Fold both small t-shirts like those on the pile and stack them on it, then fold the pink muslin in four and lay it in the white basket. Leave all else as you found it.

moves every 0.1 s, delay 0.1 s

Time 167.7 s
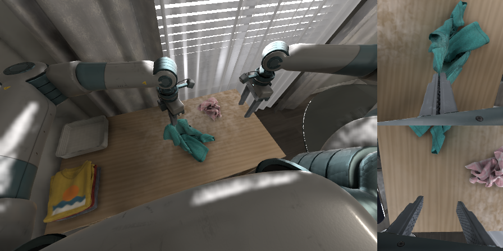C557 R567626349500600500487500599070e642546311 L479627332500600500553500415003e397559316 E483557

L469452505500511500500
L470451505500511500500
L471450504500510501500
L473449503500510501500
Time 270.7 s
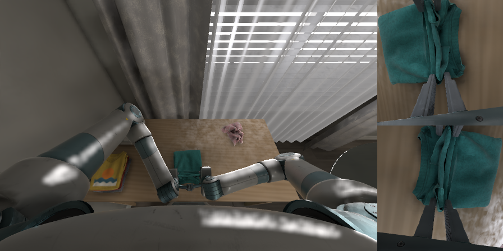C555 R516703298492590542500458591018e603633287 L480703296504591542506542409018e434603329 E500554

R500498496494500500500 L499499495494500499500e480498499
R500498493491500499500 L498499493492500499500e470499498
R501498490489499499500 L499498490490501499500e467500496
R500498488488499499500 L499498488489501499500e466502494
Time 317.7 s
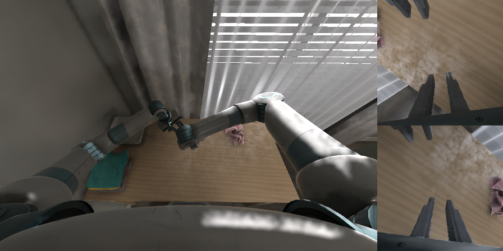C555 R511675337520593531590470530024e575592332 L484673360533593518424538447024e394626299 E500554

R536505531494508507500 L488496496488483494500
R535505531494508507506 L488497496488483494504
R535506530494508508500 L488497496488484493500
R535506530494508508500 L489496497488484493500
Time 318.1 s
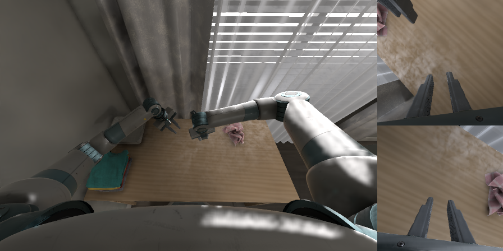C555 R525677349514597521596481522030e596587327 L479672359537592511442533426028e391627296 E500554

R534507529494507507500 L489496496488485492500
R532507529495507505500 L490497496489486491504
R531509527496507503500e517495493 L490497496489487489500
R529510526496507502500 L491496495489489487500
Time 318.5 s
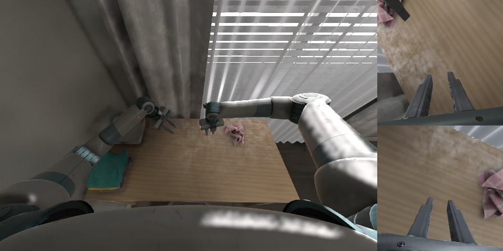C555 R535679358509599514598489515030e604586324 L476671358544589506457527414032e389627294 E500554

R529512526497506502500 L491496494489490486500
R529513526497506502500 L491496494489490485500e493508482
R529515526497505502500 L491495493489490485500
R528517525497506502500 L491495493489490485508
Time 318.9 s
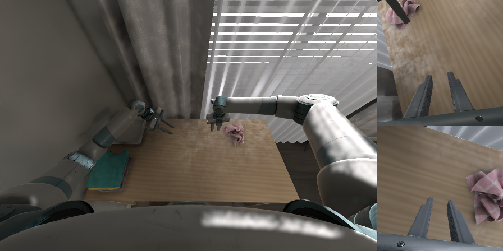C555 R545684367507599509599492508030e608585322 L473670357558581501473520406032e386629288 E500554

R528519525497506502500 L491495493489490485500
R527520525497506501500 L490496492489489485500
R527521526497505501500 L490496492489489485500
R526521524497505501500 L490496492489490486500
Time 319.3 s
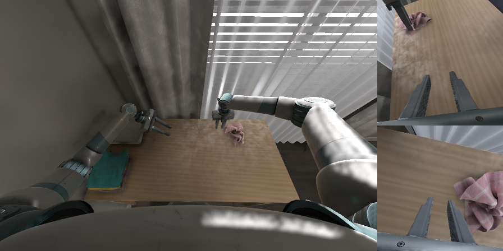C555 R555691377506600504600494502030e608588321 L469669355572569499488511401040e382632281 E500554

R523518521497505501500 L491496493491492488500
R518514516498504501500 L493496495493494491500
R510509509 L496497496496496494500
hold
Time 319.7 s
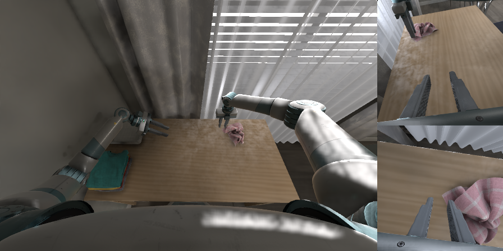C555 R563698384504600499600496496030e604593321 L466668353581558499499500400040e380634274 E500554

hold
hold
hold
R501501499
R500505499
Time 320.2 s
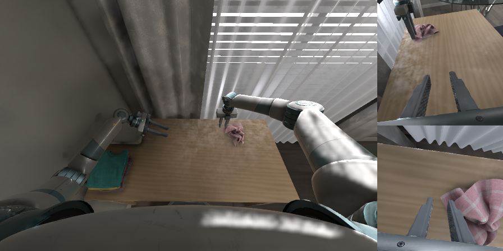C555 R563698384504600500600496496030e604593321 L466668352582557499499500400040e380634273 E500554

R500510499
R500513499
R501515499500501500500e489508502
R502516498
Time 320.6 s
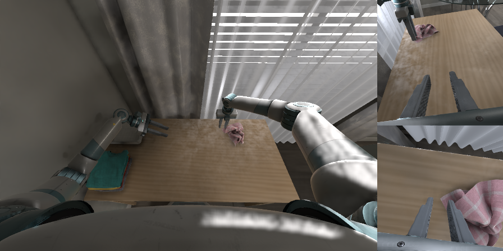C555 R563701385504600500600496496030e602595321 L466668352582557499499500400040e380634273 E500554

R504515499
R507514498
R508509499
R508505499
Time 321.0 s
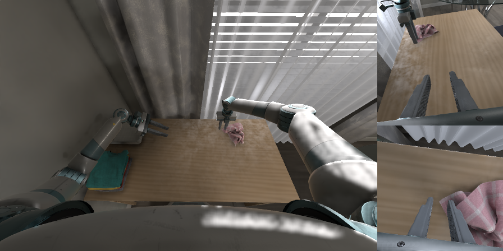C555 R564707384504600499600496495030e600597321 L466668352582557499499500400040e380634273 E500554

R506502499
hold
hold
hold
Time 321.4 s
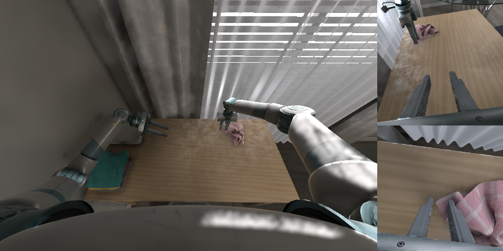C555 R566709384504600500600496495030e600598320 L466668352582557499499500400040e380634273 E500554

hold
R500500499
R501501499
R500502499
R500502499
R500502499
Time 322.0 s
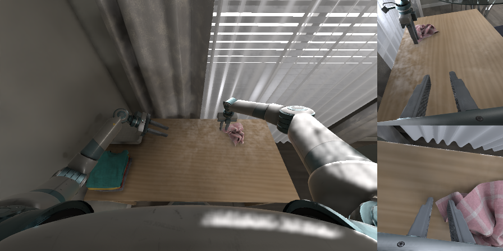C555 R566709384504600500600496495030e600598320 L466668352582557499499500400040e380634273 E500554

R501502499500500500496
R501502499
R502502499500500500494
R503502498
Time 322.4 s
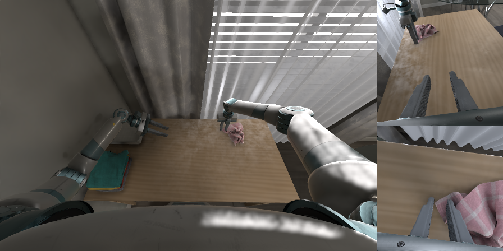C555 R567710385504600500600496495026e600599320 L466668353582557499499500400040e380634273 E500554

R503502498500500500494
R504501498
R503501498500500500496
R504501498
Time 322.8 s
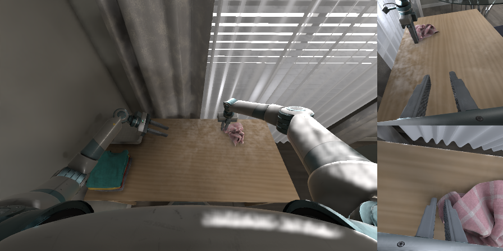C555 R567710385505600500600495495015e600599320 L466668353582557499499500400040e380634274 E500554

R504501498500500501497
R505501498
R505501498500500500495
hold
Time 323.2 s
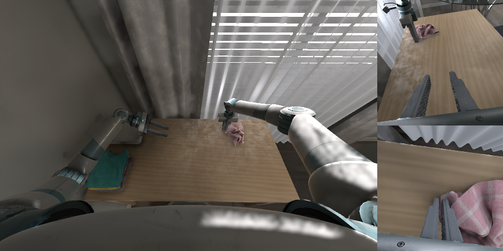C555 R569710385504600500600496495002e601599320 L466668353582557499499500400040e380634274 E500554

hold
R502502499
hold
hold
hold
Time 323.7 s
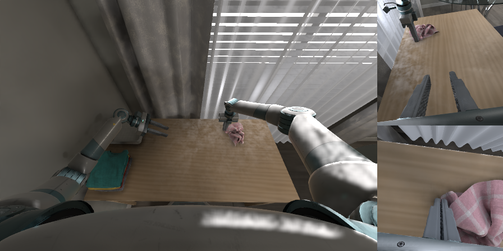C555 R569710385505600500600495495002e601599320 L466668353582557499499500400040e380634274 E500554

R501492498500499501500
R500481497500498502500
R498464498500498504500
R496452496500497504500
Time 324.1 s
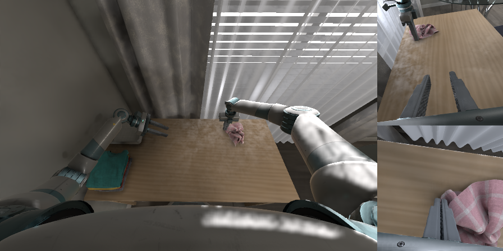C555 R569705384503600500600497497002e605596319 L466668352582557499499500400040e380634273 E500554

R495446496500492504500e523471500
R494445495500487503500e520470501
R492445494499484503500e517470501
R491445493499483502500e515472500
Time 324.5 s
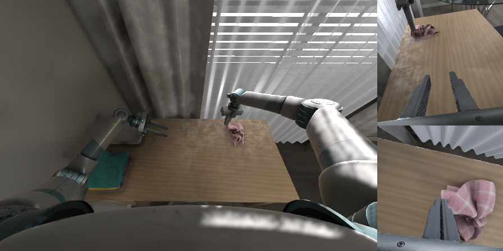C555 R567688383499600501600501507002e612588319 L466668353582557499499500400040e380634273 E500554

R490444492500482502500e513472501
R489444492500482502500e511472501
R488443491500483502500e510472501
R488444491500483502500e508474501
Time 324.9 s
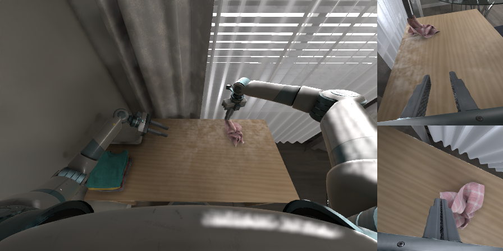C555 R563669381496600501596503528002e618578318 L466668353582557499499500400040e380634273 E500554

R487445492501482503500e507475501
R486446492501481504500
R486446492501480505500
R485446492502480505500
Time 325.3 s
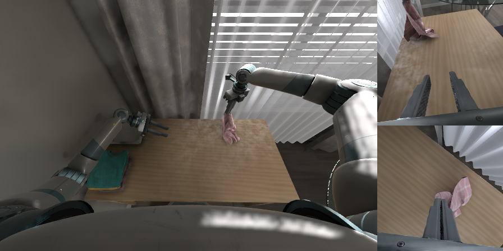C555 R559650378493600501587506548002e622569317 L466668353582557499499500400040e380634273 E500554

R484445492502479505500
R483445491503479505500
R483445491503479505500e503476500
R483445491502480505500
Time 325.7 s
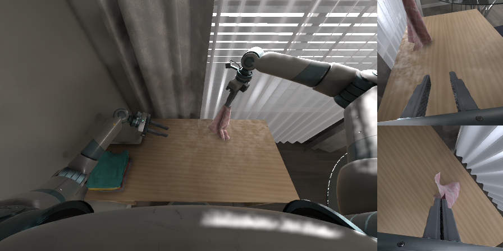C555 R553631376486599502572509569002e624561317 L466668353582557499499500400040e380634273 E500554

R483445491502480506500
R482444491502479506500
R483445491504480506500
R484444492505481507500e498480501
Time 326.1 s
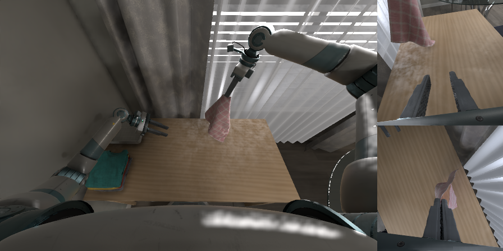C555 R546609373479598501549510586002e625550317 L466666353582557499499500400040e380634273 E500554

R484444492506482508500e499480500
R484444492506482508500e500481499
R484444492506482508500e497482501
R484444492506482508500
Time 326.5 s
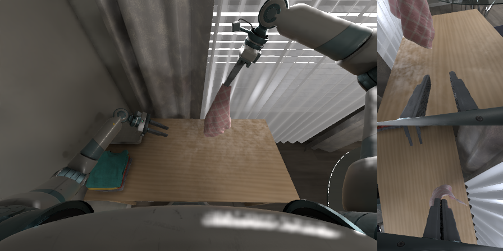C555 R541591371470595502528507596002e625544316 L466668353582557499499500400040e380634273 E500554

R484444493506482509500
R485445493506482508500
R488453493505484507500
R490463494504488505500
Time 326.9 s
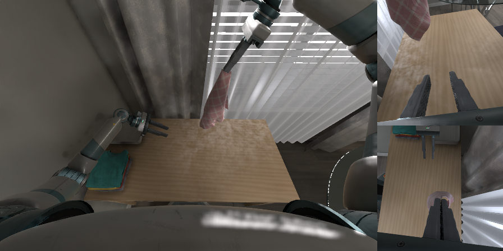C555 R536572369460592501507502600002e624539317 L466667353582557499499500400040e380634273 E500554

R494479496502493503500
R497489498501497502500
hold
hold
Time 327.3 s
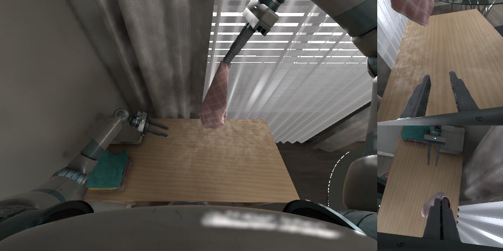C555 R534566368457591500501500600002e623538317 L466667353582557499499500400040e380634273 E500554

hold
hold
hold
hold
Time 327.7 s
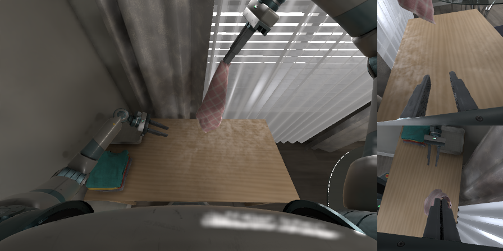C555 R534566368457590500501500600002e623538317 L466667353582557499499500400040e380634273 E500554

hold
hold
hold
hold
